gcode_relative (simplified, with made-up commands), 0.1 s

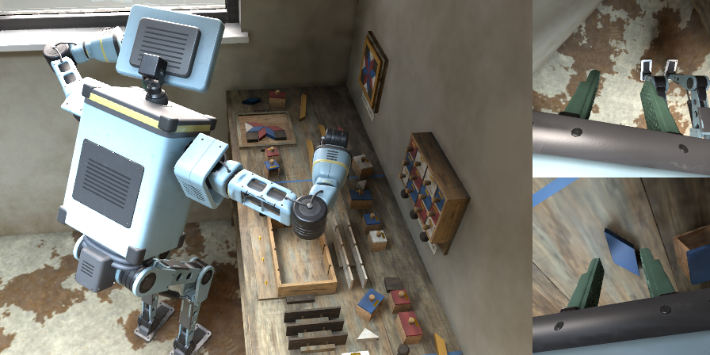R 358 -517 48, 0 0 -100, 43 -90 0, 45. L 415 319 114, -1 0 -100, -25 -97 1, 49. Base. Camera -800 -956 1211, 63 38 -68, 53 -85 2

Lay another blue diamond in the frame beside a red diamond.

T1 G91 G1 X0.2 Y-0.1 Z-7.1
